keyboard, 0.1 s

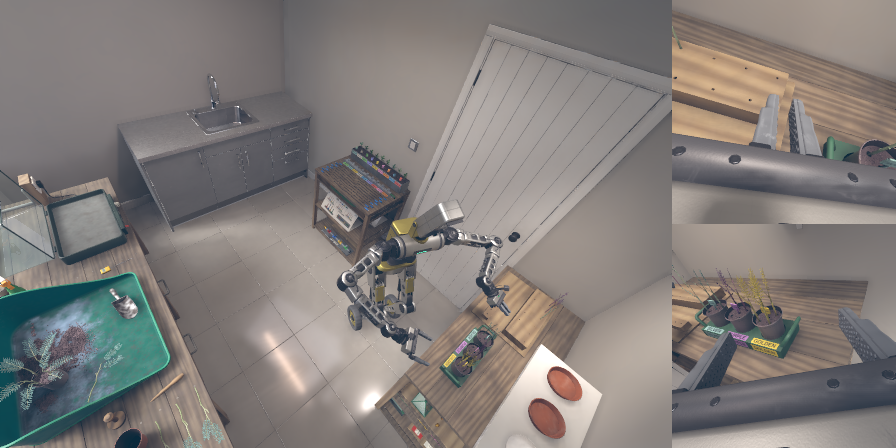R 567 1288 448, 91 26 -33, -35 0 -94, 110. L 1100 1350 692, 65 43 -63, -70 0 -72, 13. Base. Camera 1475, 8 73 68, 99 -11 0

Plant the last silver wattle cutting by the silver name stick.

L> d23 f1 w7 q1
